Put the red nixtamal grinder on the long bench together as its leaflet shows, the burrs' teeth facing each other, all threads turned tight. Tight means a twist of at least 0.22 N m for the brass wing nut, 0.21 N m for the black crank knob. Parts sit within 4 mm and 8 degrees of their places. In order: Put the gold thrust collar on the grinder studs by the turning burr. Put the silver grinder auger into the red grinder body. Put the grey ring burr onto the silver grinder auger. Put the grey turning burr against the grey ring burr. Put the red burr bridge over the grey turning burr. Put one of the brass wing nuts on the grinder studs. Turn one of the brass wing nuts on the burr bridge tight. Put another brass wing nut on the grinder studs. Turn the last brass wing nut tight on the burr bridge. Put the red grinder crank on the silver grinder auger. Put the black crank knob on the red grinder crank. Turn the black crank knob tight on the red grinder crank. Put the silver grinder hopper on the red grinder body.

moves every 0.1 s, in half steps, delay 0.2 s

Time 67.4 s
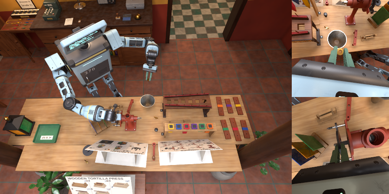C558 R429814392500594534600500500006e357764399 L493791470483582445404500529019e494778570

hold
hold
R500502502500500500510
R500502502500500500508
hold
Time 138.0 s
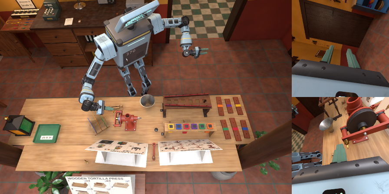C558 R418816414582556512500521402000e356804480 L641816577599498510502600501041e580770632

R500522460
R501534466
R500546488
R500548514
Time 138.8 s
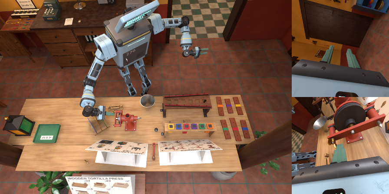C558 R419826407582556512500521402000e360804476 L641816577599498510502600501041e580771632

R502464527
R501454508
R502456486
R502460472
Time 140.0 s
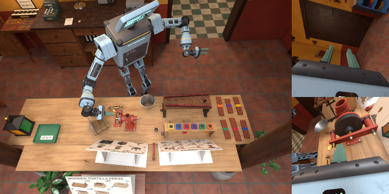C558 R419821404582556513501521402000e361801472 L642816577599498510502600501041e580770632

R501500545
R501484545
R501466533
R500454512
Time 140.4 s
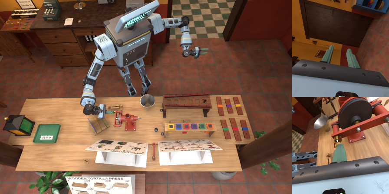C558 R419826411582556512500521402000e358805480 L641816577599498510502600501041e580770632

R501454490
R502460474
R502478460
R501498454
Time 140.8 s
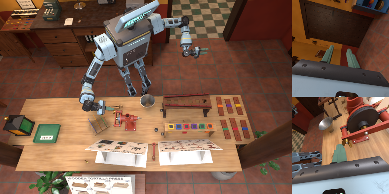C558 R419818414582556512500521402000e355804481 L641816577599498510502600501041e580770632

R500518458
R501530464
R502544484
R501548504
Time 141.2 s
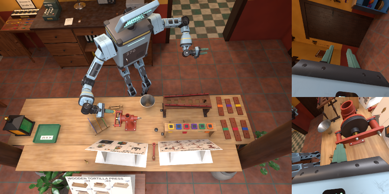C558 R419816407582556513501521402000e359800473 L641816577599498510502600501041e580770632

R500542524500502500500
R500526538e488526539
R501504547
R501486547
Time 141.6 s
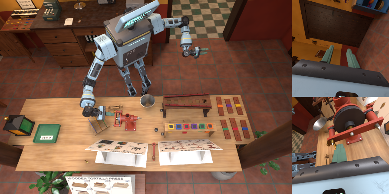C558 R419825406582556512500521402000e360802475 L641816577599498510502600501041e580771632

R501472535
R502456516
R501454494
R501458478
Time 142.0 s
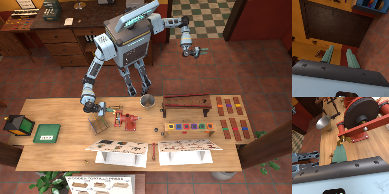C558 R419823415582556512500521402000e356805482 L641816577599498510502600501041e580771632

R501472464
R503492456
R501514456
R500526460
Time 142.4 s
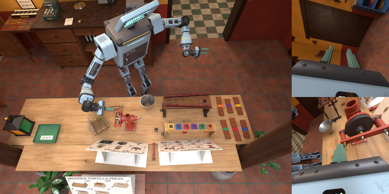C558 R420815411582556512500521402000e356801477 L642816577599498510502600501041e580770632

R500540476
R502548500
R501544522
R503530537e489526535
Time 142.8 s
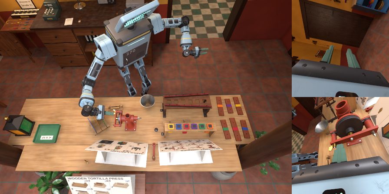C558 R420820404582555512501521402000e360800472 L642816577599498510502600501041e580770632

R503508545e482522538
R505490545
R506474539
R509460524
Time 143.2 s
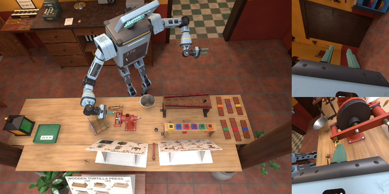C558 R420826410582556511499521402000e358804479 L641816577599498510502600501041e580771632

R507456505
R507458495
R505468482
R502480476
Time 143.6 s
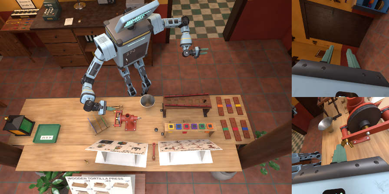C558 R421820415582556512500521402000e355804482 L641816577599498510502600501041e580770632

R500492472
R500496472
R500498476
hold
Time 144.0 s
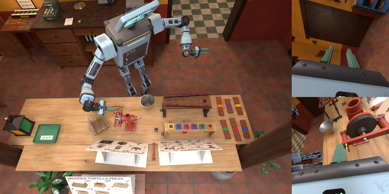C558 R421816413582556514501522402000e356801478 L641816577599498510502600501041e580770632

hold
R482486487
R465470493496504499510
R447452488498506500508
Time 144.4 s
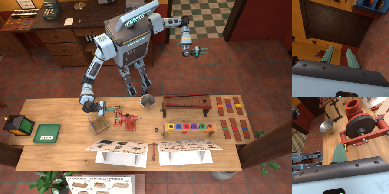C558 R421816412582556514502522403000e357801477 L641816578599498510502600501041e580770632

R446444486504508501518
R473456494520518503500e486482496
R506468503536528505519
R523480506542532506500
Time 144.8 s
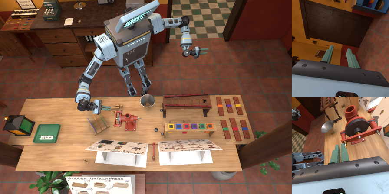C558 R413807411582556512499523403006e352796477 L641816577599498510502600501041e580770632

R526486504544534507506
R528490504544534505500
R528490504544534505505
R528490504544534505500
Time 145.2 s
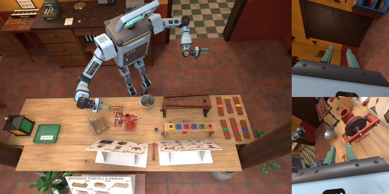C558 R416802411582556510477549416031e350795477 L642816577599498510502600501041e580771632

R527488506544534505504
R527490506544534505500e500496498
R528492504544534507500e501496496
R528490504544534507500
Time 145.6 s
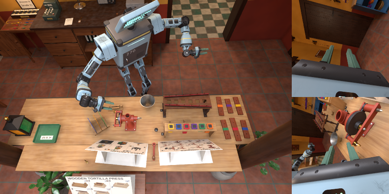C558 R422800413583556507457571445040e349793477 L641816577599498510502600501041e580771632

R527490506544532505500
R525488506544534505500
R527492506544534505500
R527490506544534505500
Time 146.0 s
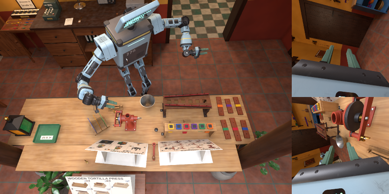C558 R428798414582557505444581482040e349791475 L641816577599498510502600501041e580771632

R527490506544534505500
R528490504544534507500
R526490504544532507500
R525490506544532505500e506488487
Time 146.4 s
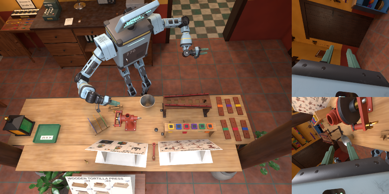C558 R434796415581559504442578524040e348788473 L641816577599498510502600501041e580770632

R527490506544534505500e508492489
R527490506544534505500
R525490506544534507500
R527492506544534507500
